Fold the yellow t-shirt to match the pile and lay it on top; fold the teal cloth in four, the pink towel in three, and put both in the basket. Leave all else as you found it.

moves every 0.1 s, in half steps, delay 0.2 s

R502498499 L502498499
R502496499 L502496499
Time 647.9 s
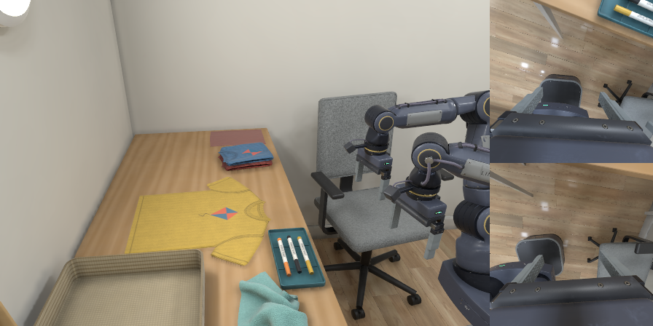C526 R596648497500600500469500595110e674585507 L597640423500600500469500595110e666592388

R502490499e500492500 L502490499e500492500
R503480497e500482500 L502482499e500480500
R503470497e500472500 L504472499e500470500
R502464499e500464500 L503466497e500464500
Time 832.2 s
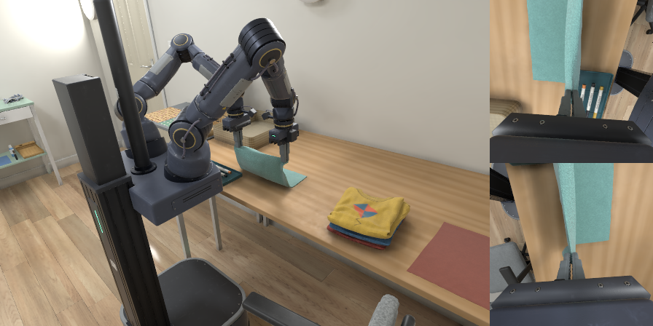C525 R528629515500600501568500573004e512519456 L484629554501600500432500427003e434533602

R504512506 L499514506
R512508512 L508510515
R517508517 L515508520
R519508520 L516508523
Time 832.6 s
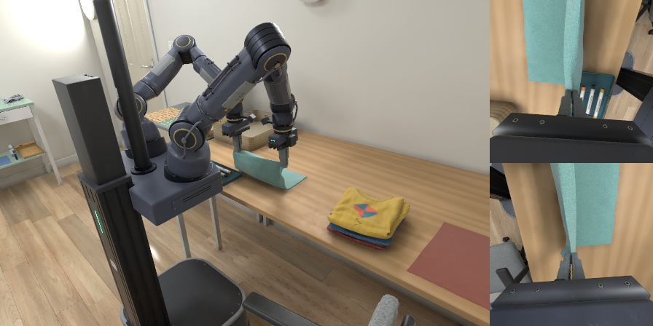C525 R529632516500600500567500574004e516522458 L485632555501600500432500426003e436534602

R519508520 L516510523e503520512
R519510520 L515514525
R519516522 L515516525
R518520524 L515520525
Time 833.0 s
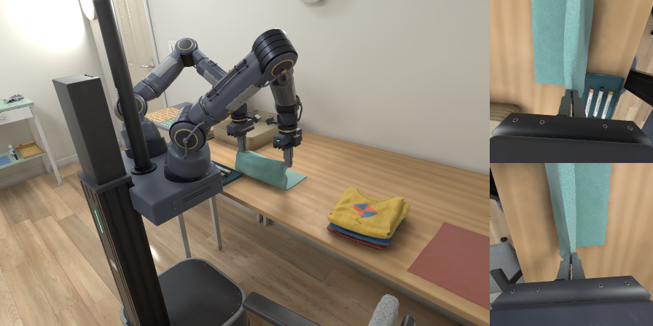C525 R533635521500600500567500574004e520527461 L489635560501600500432500426003e437538604

R519522522 L516522527
R517522521e526534516 L515524525
R515524520 L514526522
R514524517 L512526521
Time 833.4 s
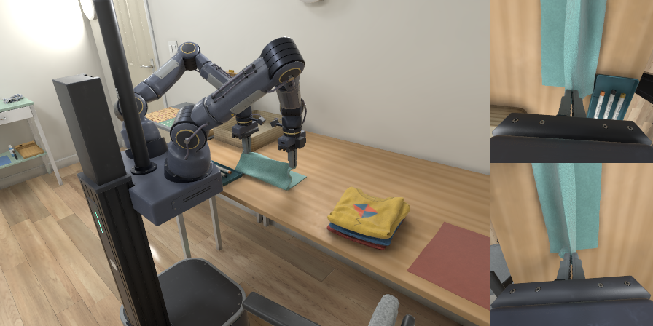C525 R537639525500600500567500574004e524531464 L493639564501600500432500426003e438541605

R515524516 L511526518
R514524513 L510526516
R512524512 L508526515
R510524511 L507524514
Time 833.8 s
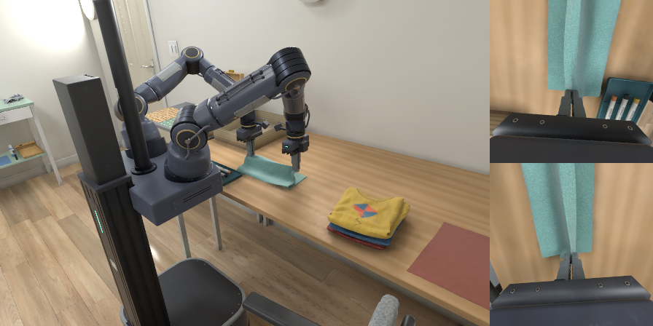C525 R541646530500600500567500574004e530539469 L497646568500600500432500426003e441547606

R508522510 L505524513
R507520508 L506522511
R506518505 L503520508
R505514504 L501516507
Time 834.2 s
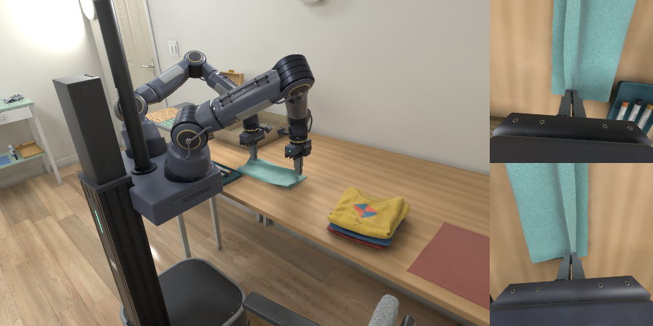C525 R543650532500600500567500574004e532542471 L499650571501600500432500426003e442550606

R503510503 L499510506
L498506504
L497502503
R498500499
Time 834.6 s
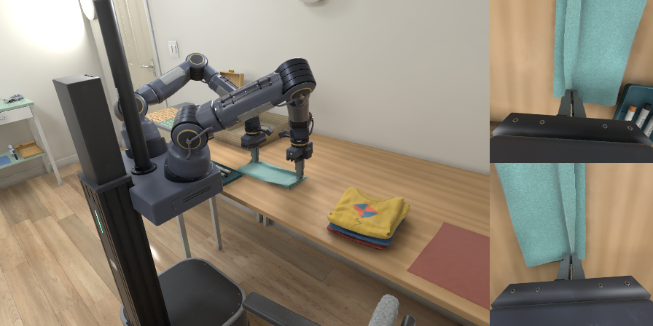C525 R544653533500600500567500574004e533545473 L500654572501600500432500426003e443553606

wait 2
R498504499 L497502503
R498508499500500500510 L497504503500498500510
R500506500500500500505 L498502504500498500505
R500504500500500500510 L500500504499498502511
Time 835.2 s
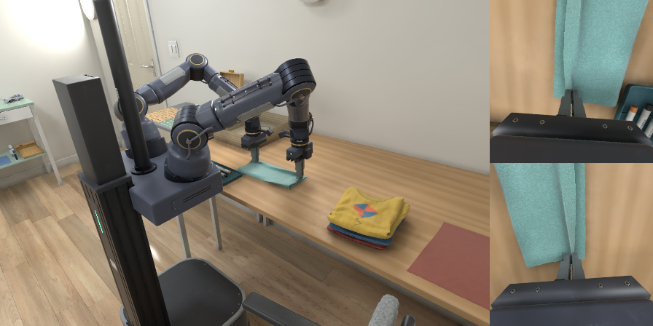C525 R544654533500600500567500574004e533545473 L500654572501600500432500426003e443553606

R501500503 L502500505e500512504
R502498505500500500514 L504500506500500500508e500512504
R503498508 L505498509
R504498506500500500507 L504498506500500500520
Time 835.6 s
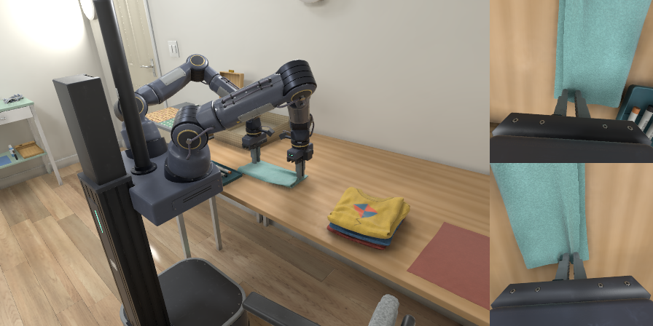C525 R545655533500600500567500574010e534546473 L501655573500600499433500426011e443554606

R502498505 L502500505
R501496503 L501498503
R499486502 L499488502
R498474499 L497476501
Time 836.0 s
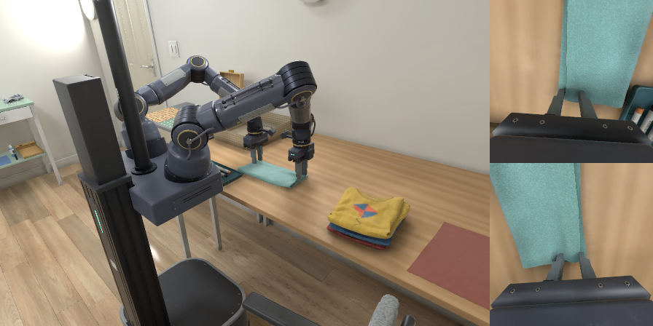C525 R546655534500600500567500574029e534547474 L502655574500600500433500426029e443555606

R497460497 L496462500
R497454497e491478487 L495452497
R497458497e491480487 L495458497
R497468497500500500503e493486492 L496468500501498498500
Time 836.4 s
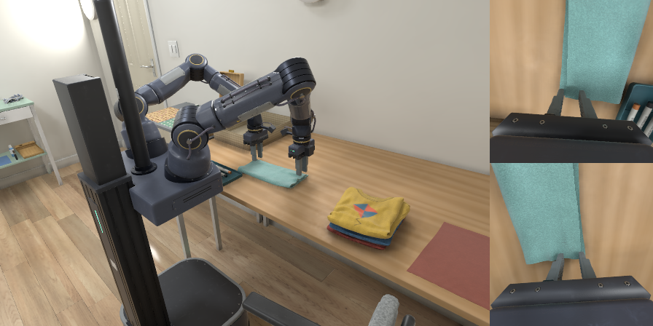C525 R546650534500600500567500574029e533544473 L502650575500600500433500426029e442552607

R499480497500504500500 L496482500498486499500
R498486495500508500500 L496488498498472499500
R498486490500508500500 L495488497498466499500
R500482487500508500500 L491484496496466498500e489488504
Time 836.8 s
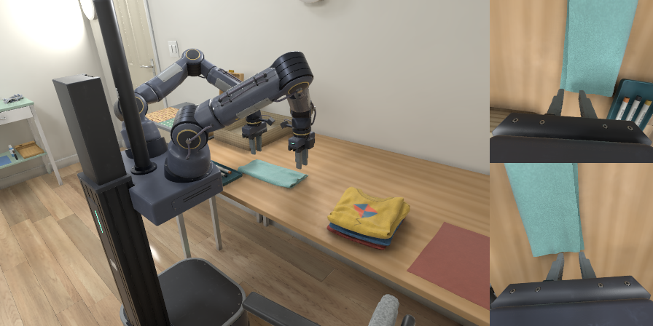C525 R546643534500600500569500573032e531540470 L502643574501600499439500421029e440547606

R500476480498508499500 L490482498496466498500e489490506
R500472476498510499500 L488482497496466498500
R500468471500510500500 L487480494496466498500
R501466470500508500503 L487480494498466499500
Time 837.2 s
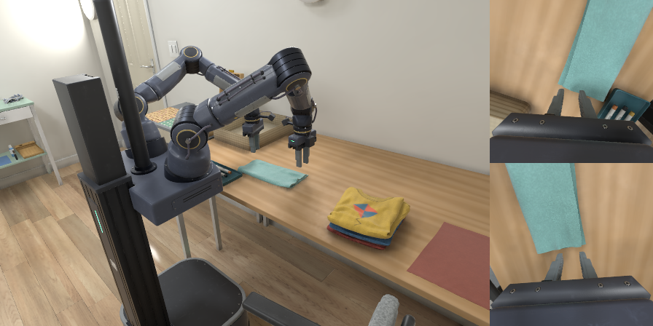C525 R547640531500600500572500569032e529537468 L501641574502600498458498409029e438545607

R502462468500508500500 L487480494498466499500
R503460466500508500500 L489482495496466498500
R502460463500508500500 L489488495496466498500
R502456461500510500500 L490492493496466498500
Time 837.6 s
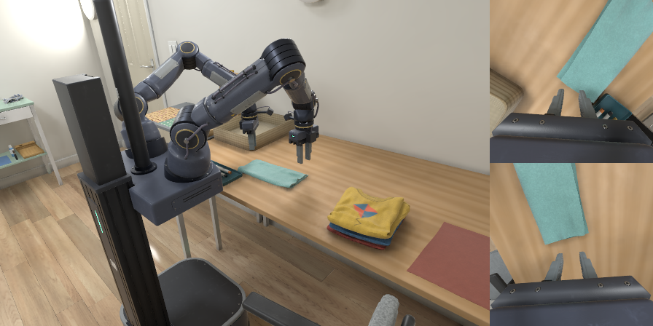C525 R547632524500600500577500564032e524531463 L498636572503600496483497402029e436540606

R502456463500508500500 L491498491496466498500
R502456463500508500500 L490502493496466500500e498496499
R502458463500508500500 L491508491496466500500
R503460464500508500503e470480479 L489512490496466500500
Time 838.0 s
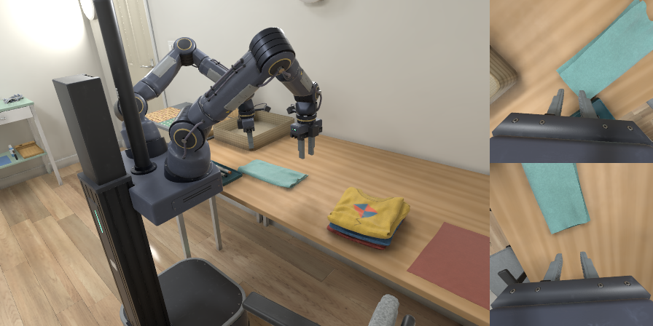C525 R548623515500600500581500558035e515522456 L497635571506600495512494401029e434536605

R503462466500510500500 L489516490496466500500
R502464468500510500504 L491518491496464500500
R500466471500508500500 L491518491496464500500
R501470474500508500505 L491518491494466499500
